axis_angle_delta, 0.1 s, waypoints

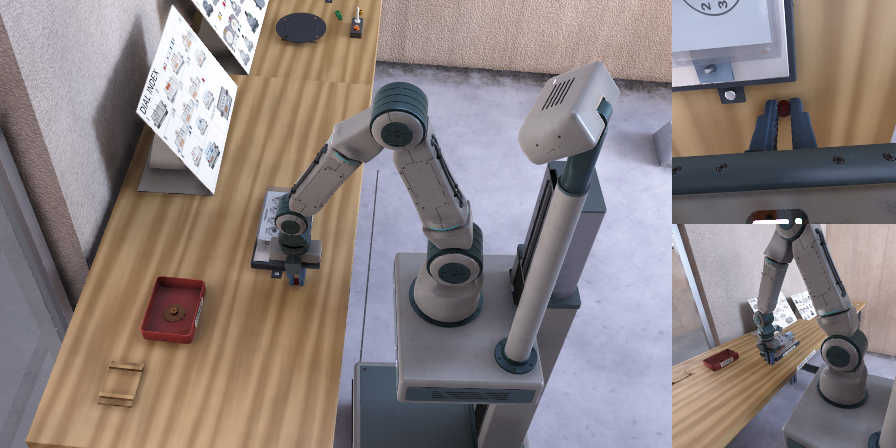R 396 -38 15, -1 0 -100, -100 8 1, 12. Base. Camera 309 1080 1489, 0 -66 -75, -100 -2 2

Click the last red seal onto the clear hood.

position: 2.9 -3.4 4.7; rotation: -0.18 0.89 0.42 0.3; gripper: 0.0
base: 0.0 0.0 0.0
